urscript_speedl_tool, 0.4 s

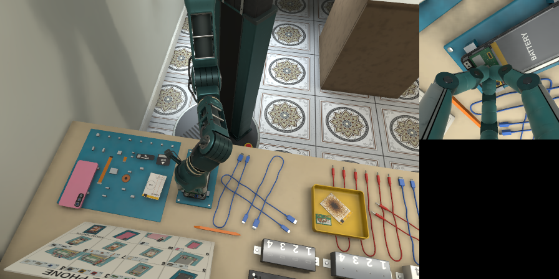R -61 808 273, -1 100 1, 94 1 33, 0, tips 0 -8 153, 6 4 153, -7 4 153. Base. Camera 860, -1 88 48, 100 1 0

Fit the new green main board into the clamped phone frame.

speedl(in_tool([0.001, 0.001, 0.026, 0.00, 0.00, 0.00]), a=5)
rq_move(255)
set_thumb([0.000, 0.000, 0.000])
set_index([0.000, 0.000, 0.000])
set_middle([0.000, 0.000, 0.000])
set_base([0.000, 0.000, 0.000])
